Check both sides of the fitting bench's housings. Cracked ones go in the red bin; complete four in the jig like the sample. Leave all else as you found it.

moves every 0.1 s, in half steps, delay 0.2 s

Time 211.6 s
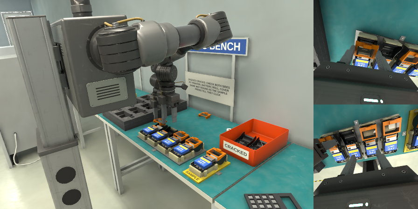C520 R505606483500600500558500419059e548510449 L493624520496600497558500419061e478521570

hold
hold
L500504500
L497508499
L497510499
L500510500
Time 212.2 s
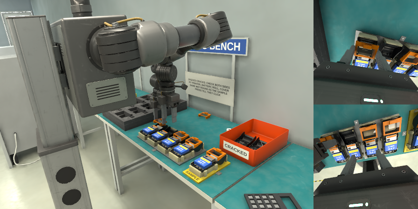C520 R505606483500600500558500419059e548510449 L493625520496600497558500419061e478522570

L500510500
L500510500502500499500
L500510500
L500510500
L499510498
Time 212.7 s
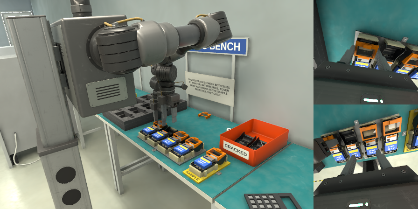C520 R505606483500600500558500419059e548510449 L493627520496600497558500419061e478525569

L499510498
L499512498
L499516498
L499520498
L499524498
